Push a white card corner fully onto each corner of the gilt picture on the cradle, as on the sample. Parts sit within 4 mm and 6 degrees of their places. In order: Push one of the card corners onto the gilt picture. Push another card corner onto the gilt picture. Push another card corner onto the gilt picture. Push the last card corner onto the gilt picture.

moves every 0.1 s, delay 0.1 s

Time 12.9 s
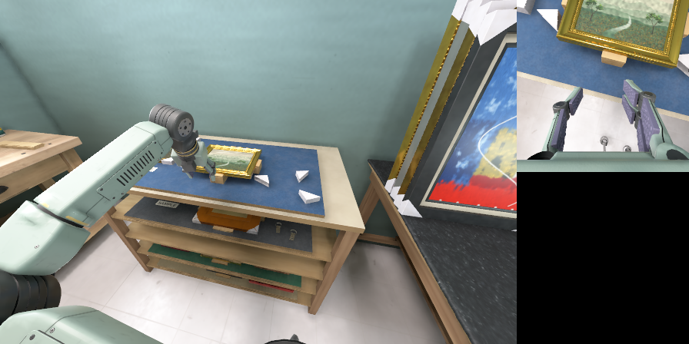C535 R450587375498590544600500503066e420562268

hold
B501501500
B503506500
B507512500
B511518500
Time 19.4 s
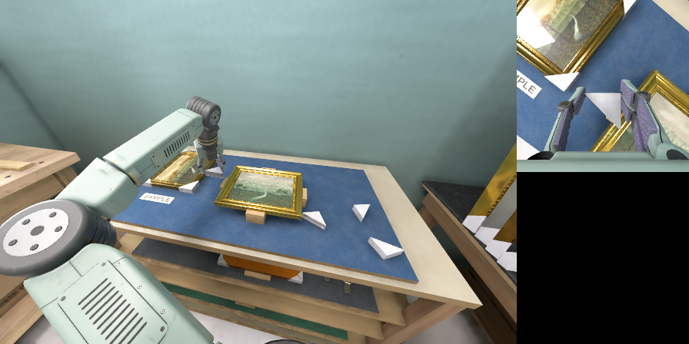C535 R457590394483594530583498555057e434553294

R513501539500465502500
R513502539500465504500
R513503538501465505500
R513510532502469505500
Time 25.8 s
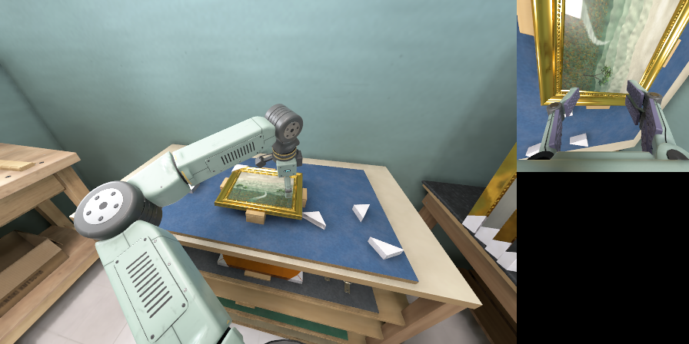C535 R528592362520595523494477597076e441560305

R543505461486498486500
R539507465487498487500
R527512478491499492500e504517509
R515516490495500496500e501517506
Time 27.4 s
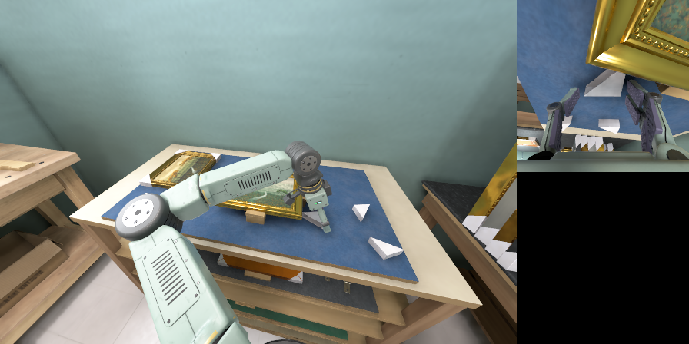C535 R550609345540592503492500600076e444573311

hold
hold
hold
hold
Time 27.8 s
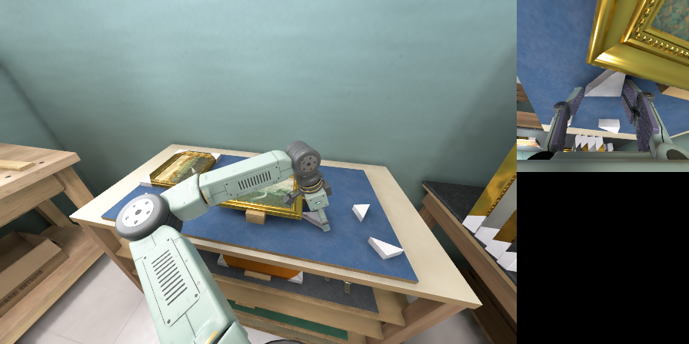C535 R550609345540592503492500600057e444573311

hold
R500498500
R503491498
R506483496
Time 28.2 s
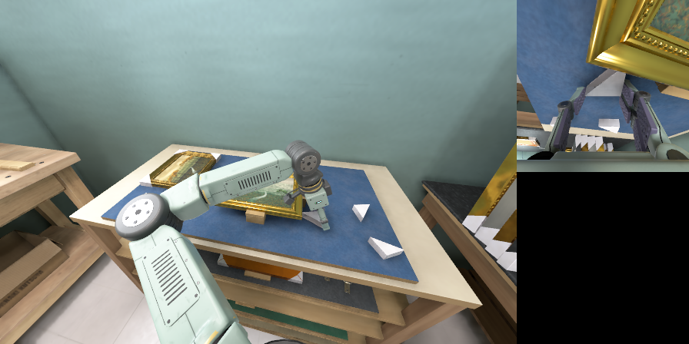C535 R550607344540592503492500600057e444572311

R504480496
R500481498
R498489500
R499496500
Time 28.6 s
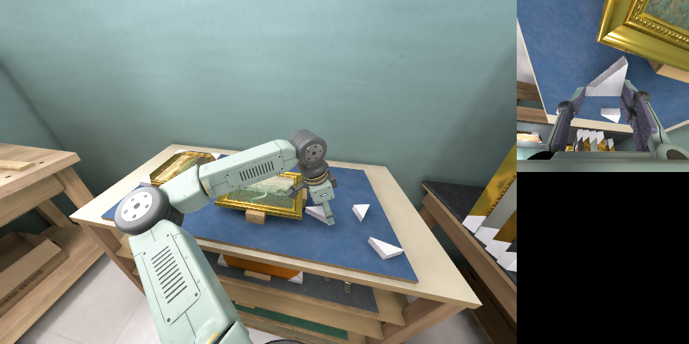C535 R551600343539592503492500600057e445568312

hold
hold
R500486504501500500500e503496502
R500474511502501501500e508490505
R502476527504504503500
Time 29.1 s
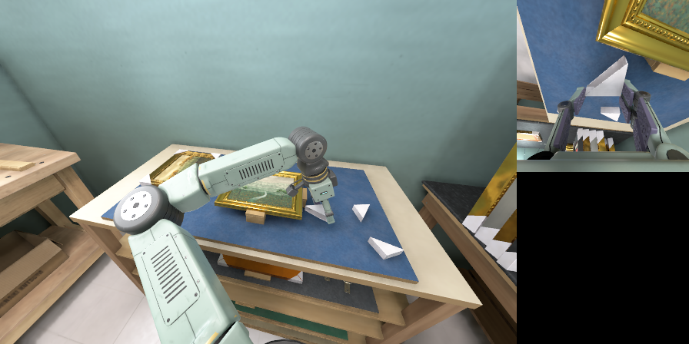C535 R551596344539592504492499600057e446566312

R504484545506506504500
R506493553506507505500
R506497555505507504500
R506499555503508502500
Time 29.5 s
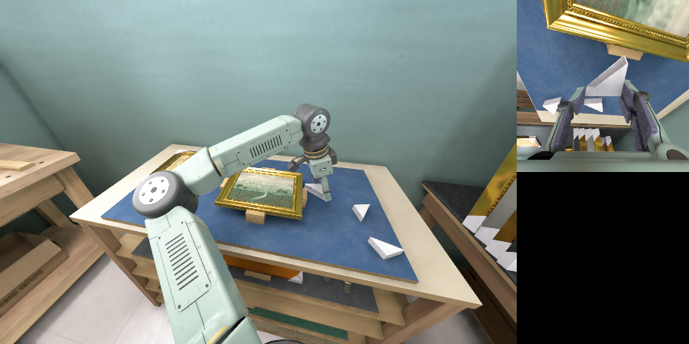C535 R553589363534594507501492600057e458561320

R506501556500509500500
R506503556496509498500
R506506551494509496500
R502514539495508496500
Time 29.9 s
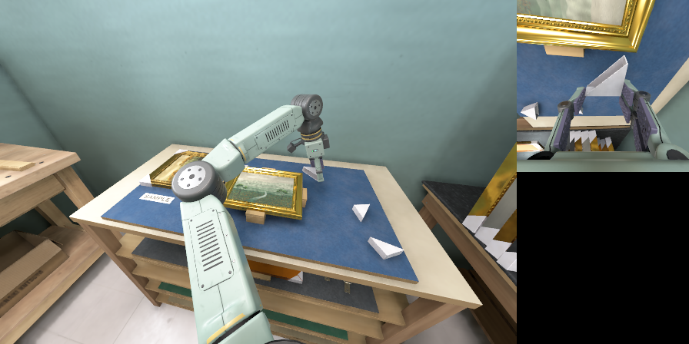C535 R555590387536593499514495599057e475563329

R499522527496505497500
R496523513
R496521503500501500500
R497512499
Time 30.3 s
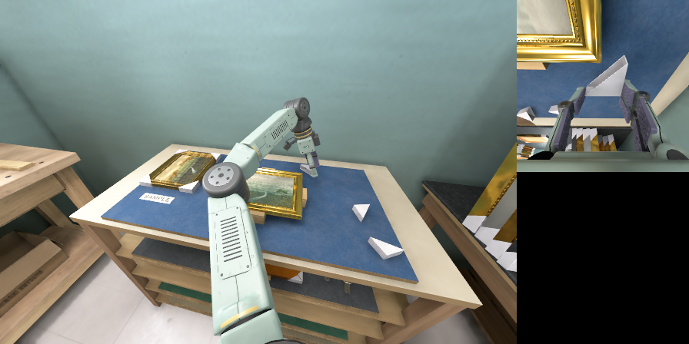C535 R555598396539592491521500598057e480568331

hold
hold
hold
R498500499
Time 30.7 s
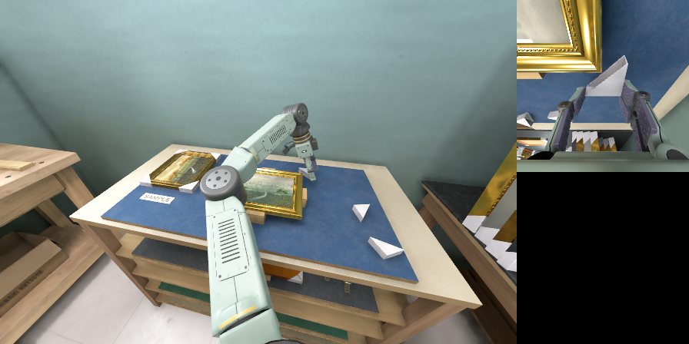C535 R554600396539592492522500598057e479568331

R495501498
R493500496
R492500494
R490500493
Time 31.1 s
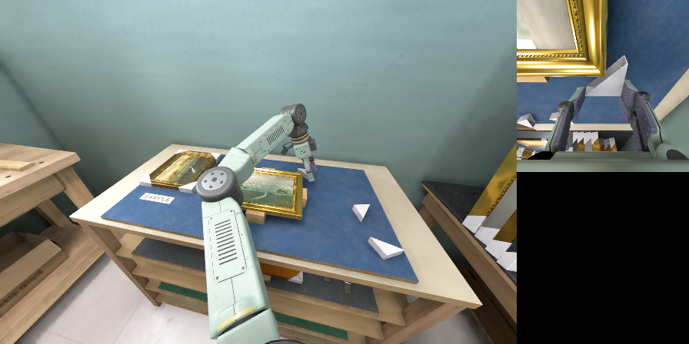C535 R552600394539592492521500598057e476569330

R488500493e487505496
R488500493
R491500494
R495500496
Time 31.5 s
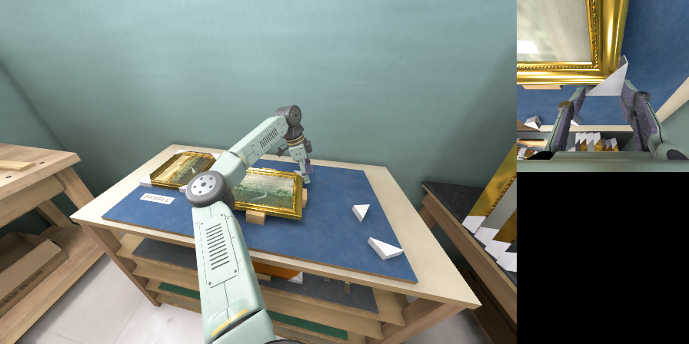C535 R547601391539592492521500598057e470571328

hold
hold
hold
R500500500500500500506
hold
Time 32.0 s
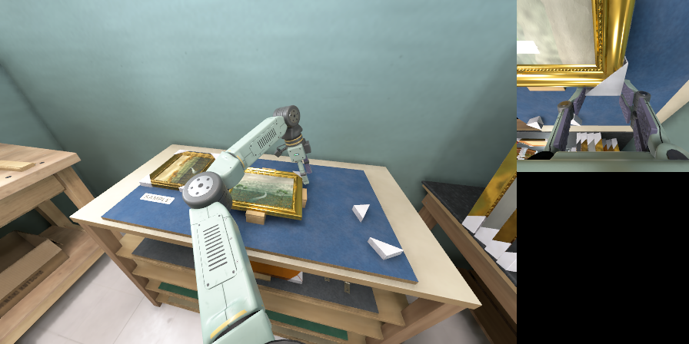C535 R547601391539592492521500598057e470571328

hold
hold
R505500499
R514500497
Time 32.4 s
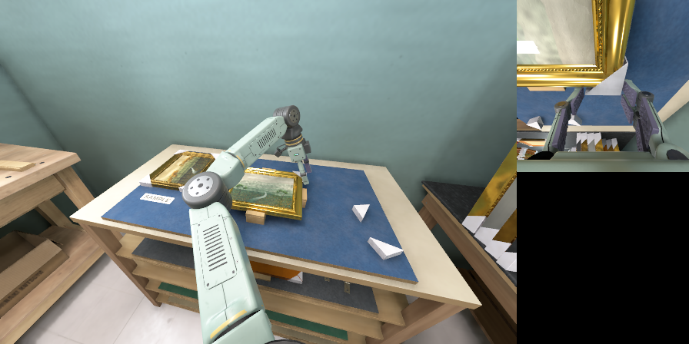C535 R547601391539592492521500598063e470571328

R517502501
R512504510
R503505512500500500465
R496503506
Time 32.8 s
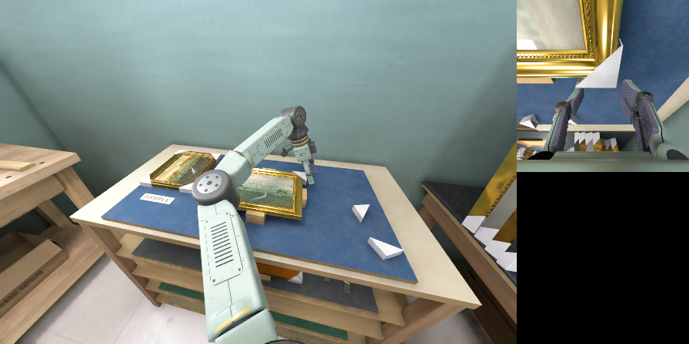C535 R552602393539592492522500598063e475571330

R490501502
R487499501
R488500500
R492500498
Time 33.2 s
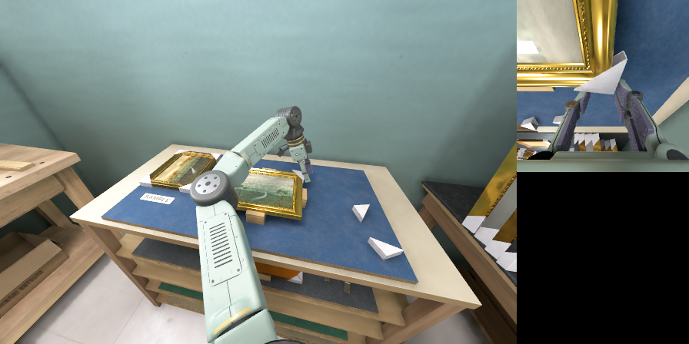C535 R548602394539592492521500598035e473571329

R496500498
R497501498
R499500500499500500504
R504498503
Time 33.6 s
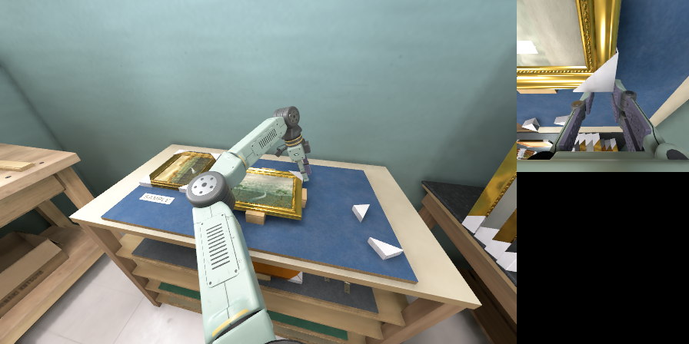C535 R547602394539592492521499598030e472571329

R506498504
hold
R502500501
hold
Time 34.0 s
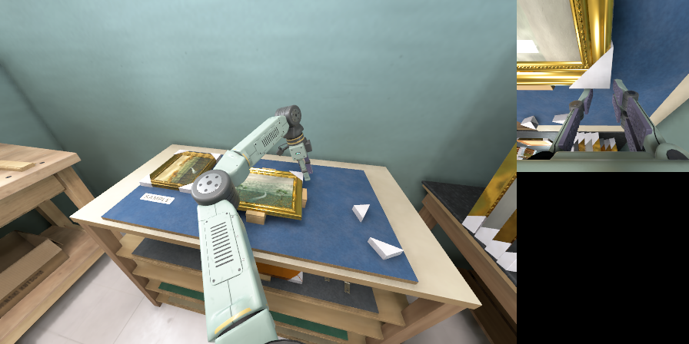C535 R549601395539592491521500598033e474570330

hold
hold
hold
R505484499503503500500
R511471495507508501540
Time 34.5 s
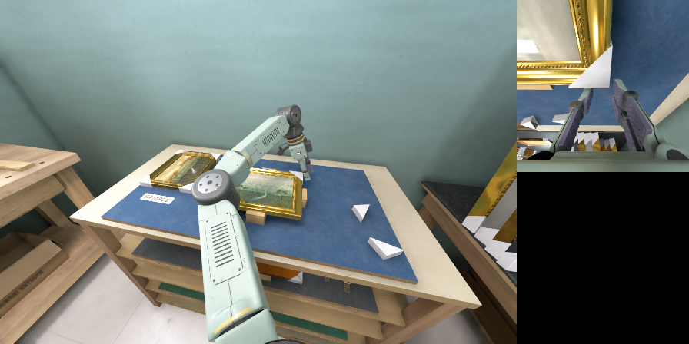C535 R550599395539592492523499597033e475569330

R515475483514518503540
R515489471521527504540
R513496466523532506538
R513498463523533507500e483499492
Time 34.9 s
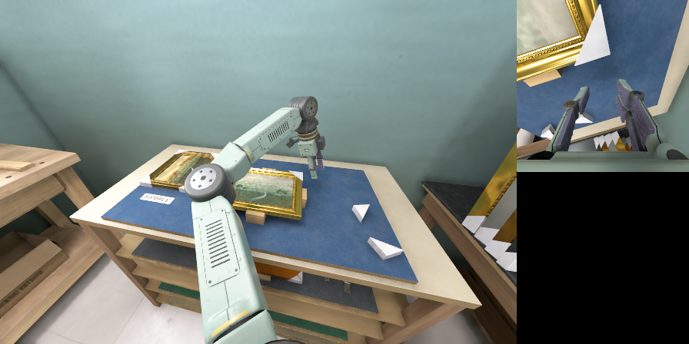C535 R556592384533594505556476579054e470564327

R514499463521533508500
R514500463520533510500
R513500464518533511500
R514501463516534511500
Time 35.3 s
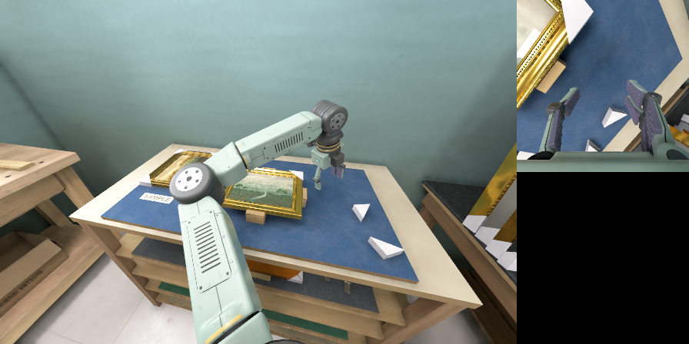C535 R562591369526594520589469534076e466562325

R515501462513535511500
R515501462511535511500
R514502462508536511500
R514502461506536511500
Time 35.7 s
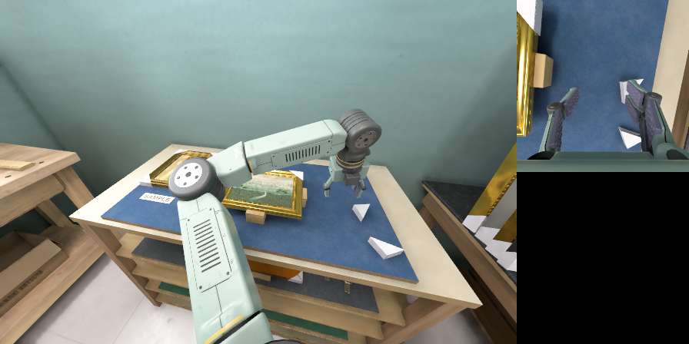C535 R568592352522594525596483478076e468559325

R515503460504537510500e513503507
R515503461502536508500
R514504462501536506500
R515503462500537505500
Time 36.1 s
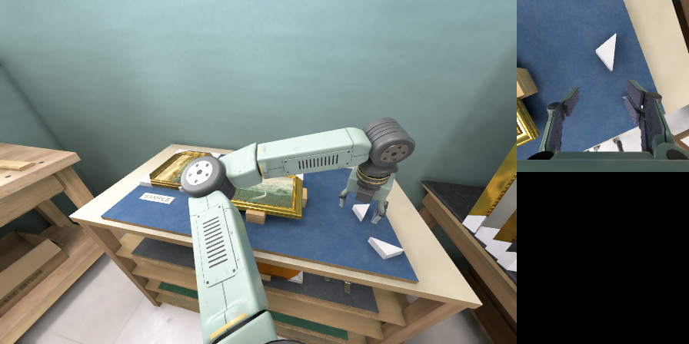C535 R574593335522596518571496430076e474560328

R514503463500536505500
R513505466500533504500
R510510475500524502500
R507514486500514501500
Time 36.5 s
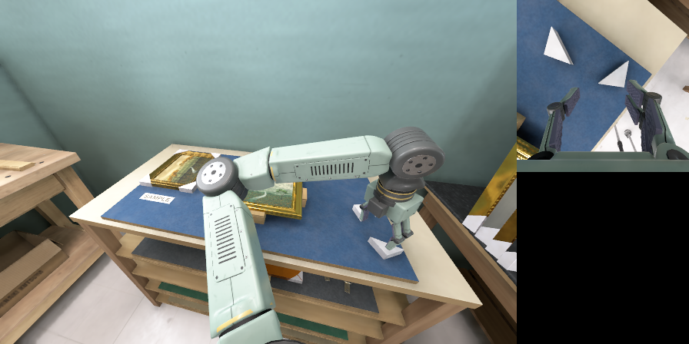C535 R580596321523597508532500405076e480563331

R503511495500506500500
hold
hold
hold
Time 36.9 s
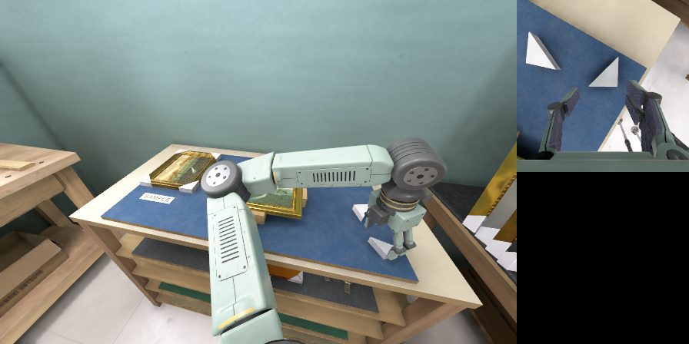C535 R580599319523597507527500404076e481565331

R502511501
R504522501500501500500
R504525500
R503521500e502513502
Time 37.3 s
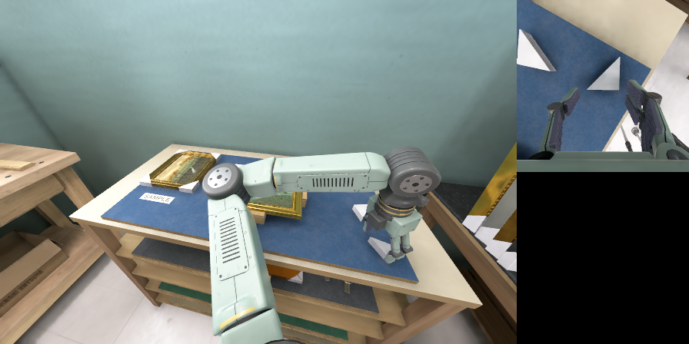C535 R582606320523597507526500403076e481568332

R502512500
hold
hold
R499500500500500500481
hold
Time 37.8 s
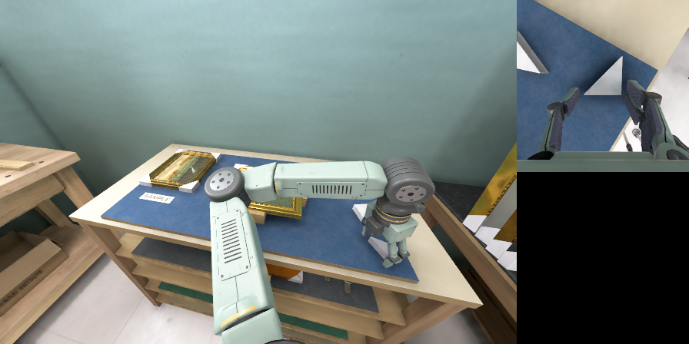C535 R582608320523597507526500403076e481570332

R500500500
hold
hold
hold
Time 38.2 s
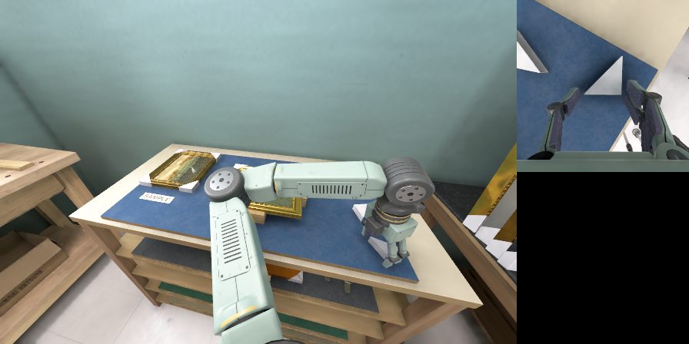C535 R582609320523597507526500403073e481570332

hold
hold
hold
hold
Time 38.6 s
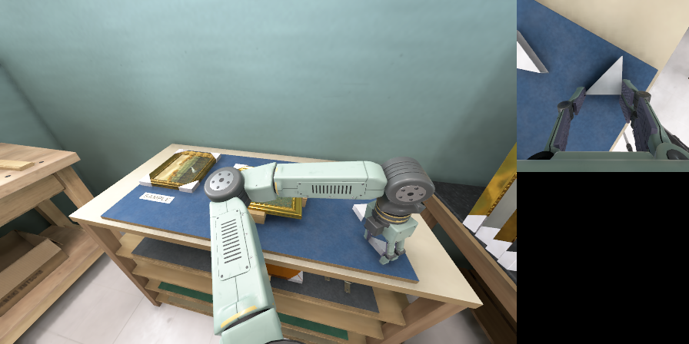C535 R582609320523597507526500403057e481570332

R500498500
R499490500
R498482499
R497480499
R498484500
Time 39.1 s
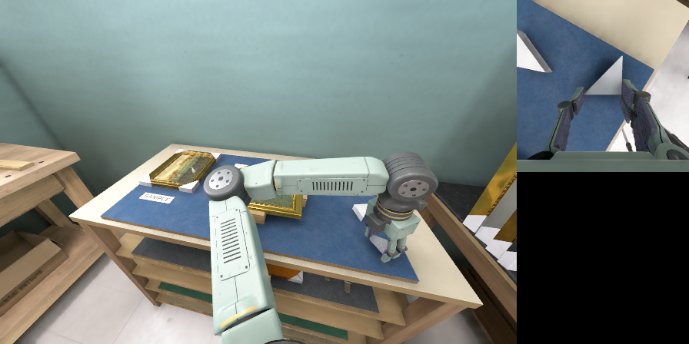C535 R581603319524597507526500403057e481567331

R499492500
R500497500
hold
hold
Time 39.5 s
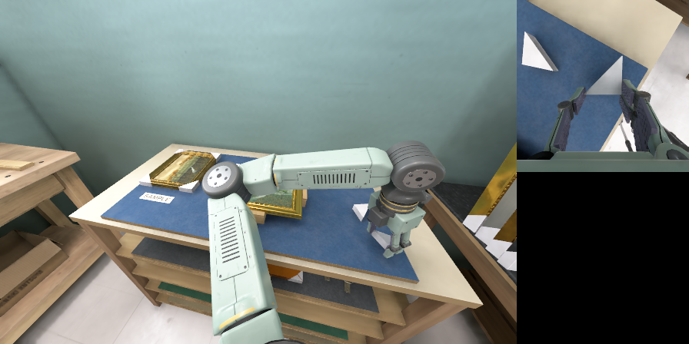C535 R581600320523597507526500403057e481566331

R490495501500493500500
R478490503500486501500
R464491505500478501500
R455496507500471501500
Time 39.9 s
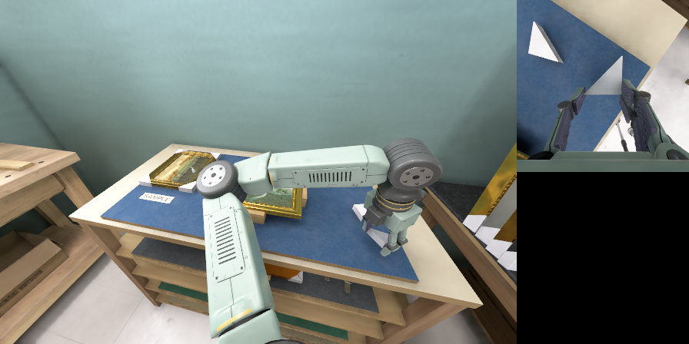C535 R575597320522597510540501408057e474562328

R451499508500468501500e459494480
R450500508500467500500
R450502507500467500500
R450502507500468500500
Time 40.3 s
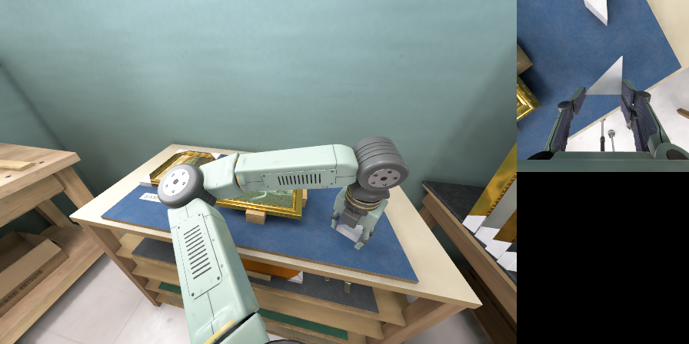C535 R553597324515597519578500437057e455561318

R453502507500470500500
R457504508500473500500
R469507509500482500500
R481509510500491500500
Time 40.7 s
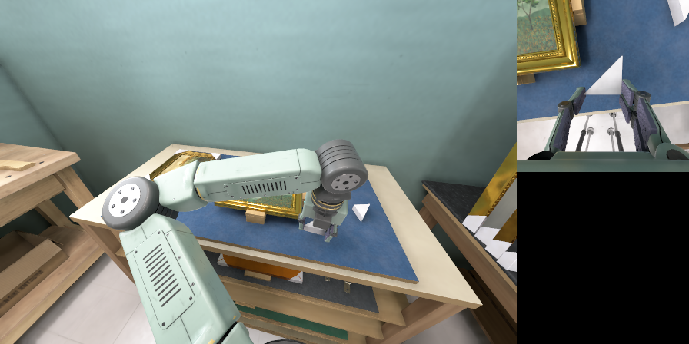C535 R534599327507597524597500474057e441561306

R492506507
hold
R500500500500500501500
hold
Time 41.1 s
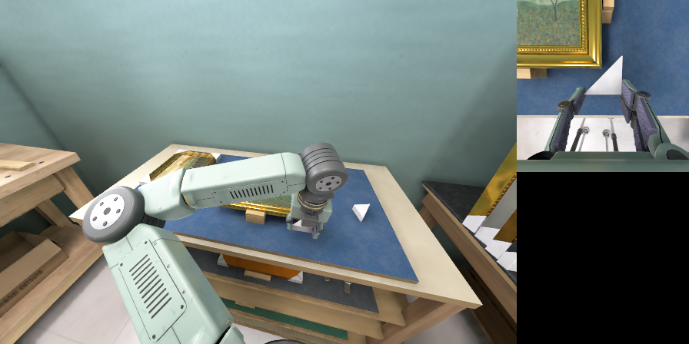C535 R531601329506597524598499479057e440562305

hold
R500500502
R499499505
R497499507
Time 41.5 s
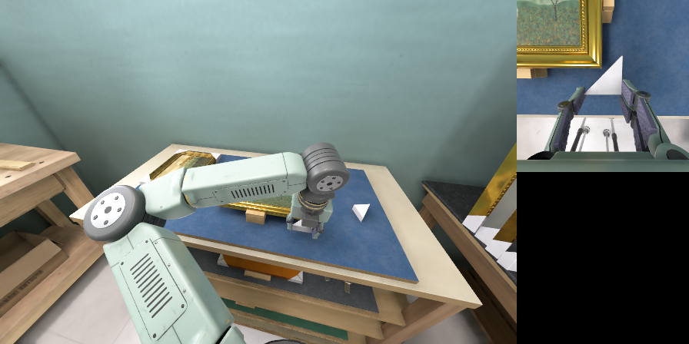C535 R531601330505597524598500479057e440562305

R494500509e497507499
R493500511
R492500512
R493500511
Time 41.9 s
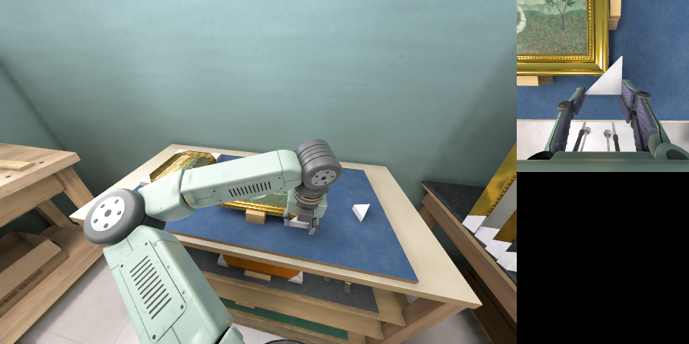C535 R528601334505597524598500479057e439564304

R494500509
R496500506
hold
R500500500
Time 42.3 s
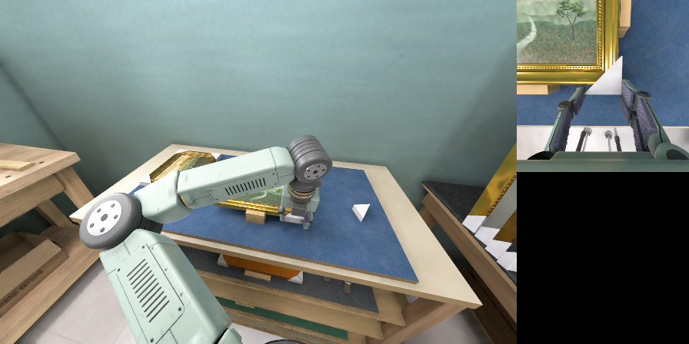C535 R526601337505597523598500479057e438565303

hold
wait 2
R500500500500500500506
hold
hold
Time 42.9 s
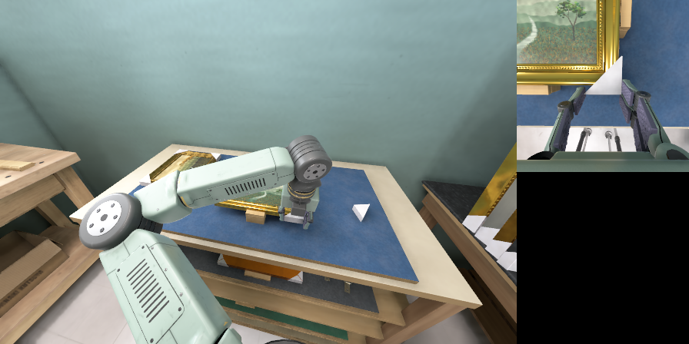C535 R526601337505597524598500479059e438565304

hold
R499500496
R498500488e495495493
R502501486e496485491
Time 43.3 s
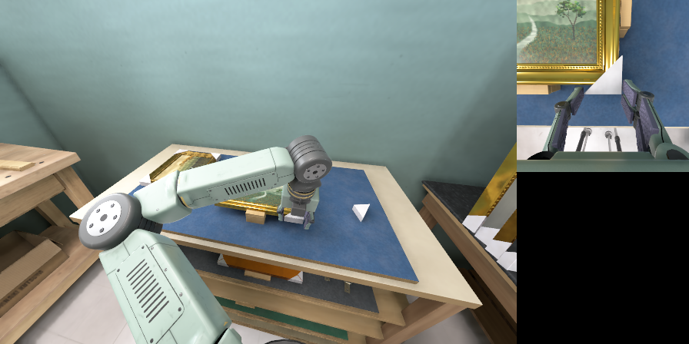C535 R526601336505597524598500479063e437564302

R510504489e503481497
R512505497500500500465
R507503503
R502500508
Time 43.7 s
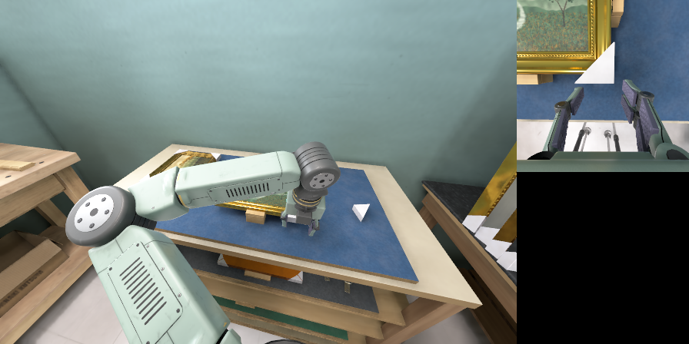C535 R529602333505597524598500479060e439559302

R500500511
R500500511
R498500508
R497500505
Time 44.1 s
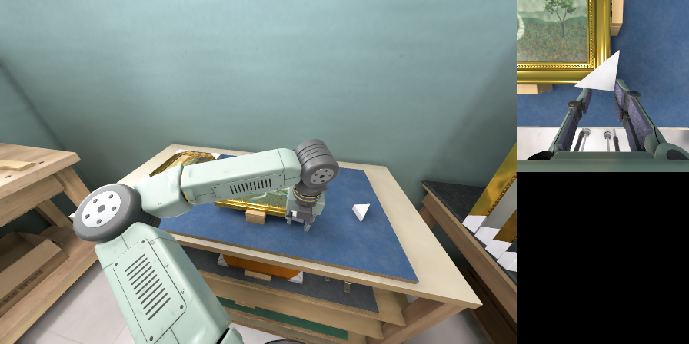C535 R529602337505597524598500479029e439559303

hold
R499499500500499500505
R502498495
R504497493
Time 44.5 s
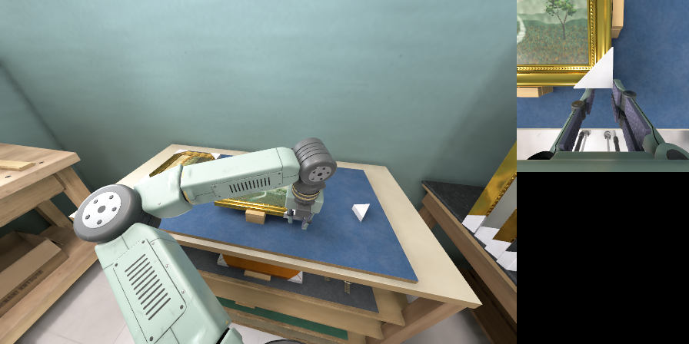C535 R529602337505597523598500479033e439559303

R503498495
hold
hold
hold
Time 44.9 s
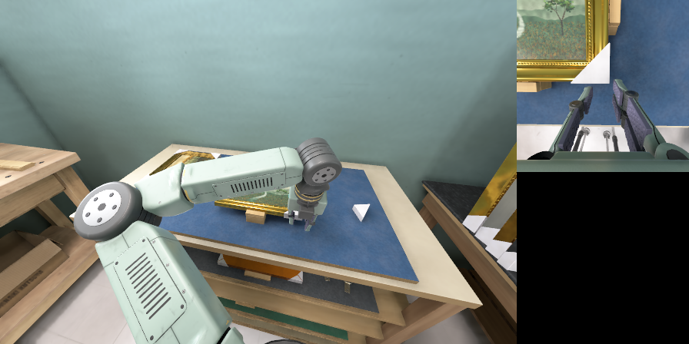C535 R530601335505597523598500479033e440558303

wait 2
R505486497501504501500
R511473495501509502540
R519476499502519504540
R524488506504529507540
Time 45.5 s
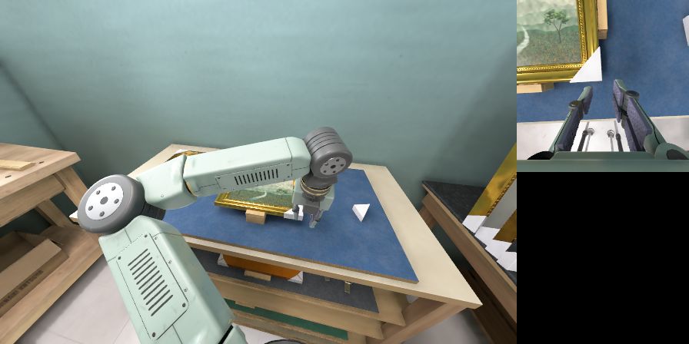C535 R535593334506597525593503464040e444554306

R527496510505534508536
R528498510505535508500
R526499510505534508500
R526500510505535509500
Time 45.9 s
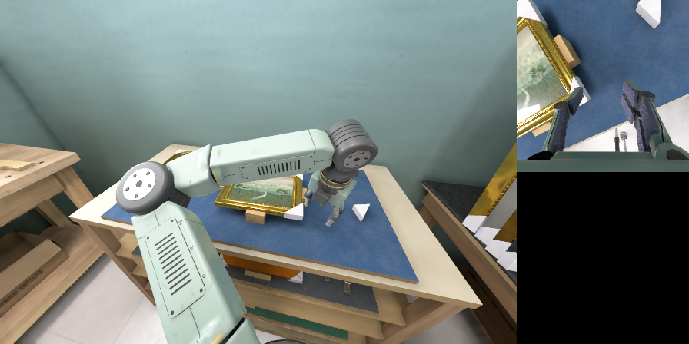C535 R546592338507596528563517424074e454554315

R527500510505535510500
R526500510505534510500
R527500510506535512500
R526500510506534512500
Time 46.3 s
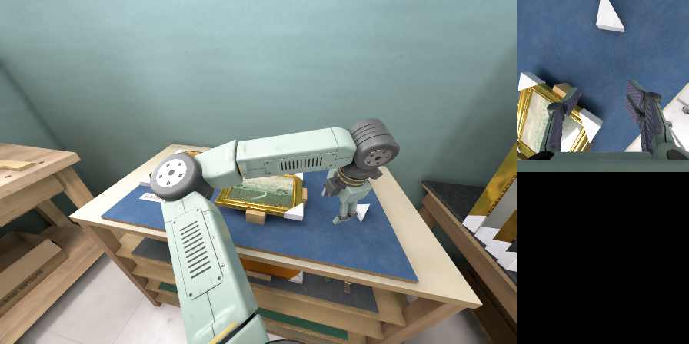C535 R558592343507595531514530406076e465553322

R526500510505534513500e528501514
R525501510504533513500e527500512
R527502510504534514500e529497510
R527502510504534515500
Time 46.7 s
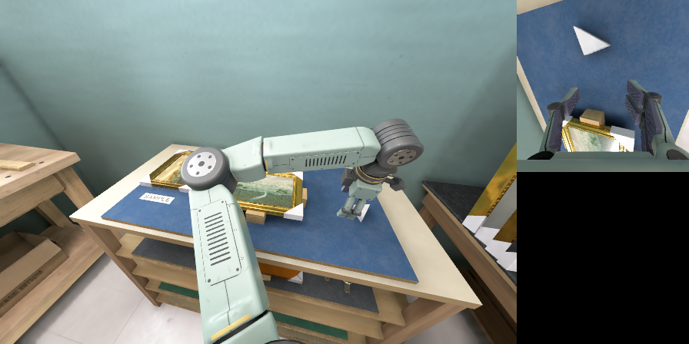C535 R569593347505594534460533414076e478553327

R526502510504533515500
R526501510504533516500
R526501510503533517500
R525502509502533517500
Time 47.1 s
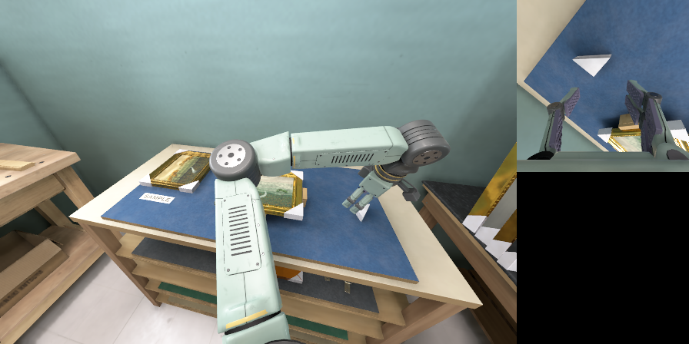C535 R581593351500593537418521447076e491550329

R524502509502531516500
R523503509501529515500
R516509508501521511500
R508514506501511506500
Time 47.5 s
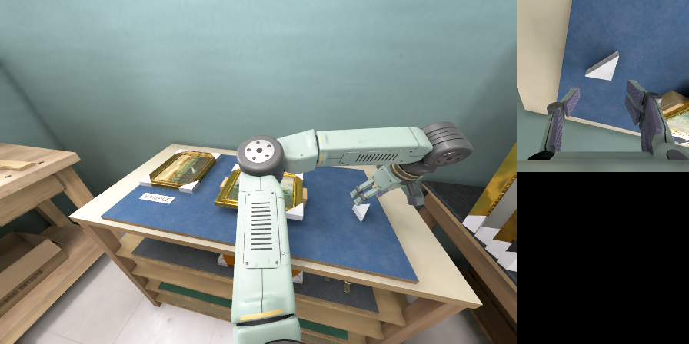C535 R590595355495592540401502484076e503549330

R502510503500504502500
R501504501
R500500500
hold
hold
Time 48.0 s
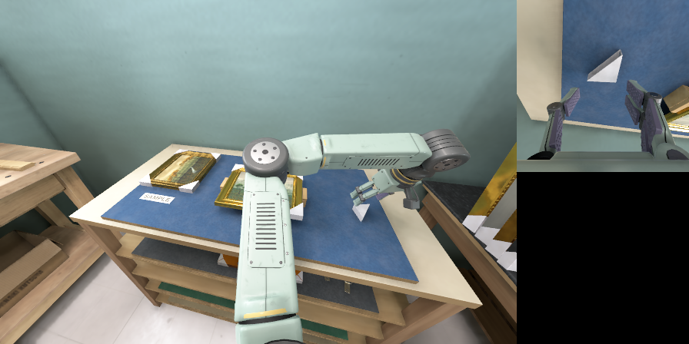C535 R590598356495592540401500488076e504550330

hold
R501511502500504500500
R501522504500506500500
R500525505500504500500
R500521504
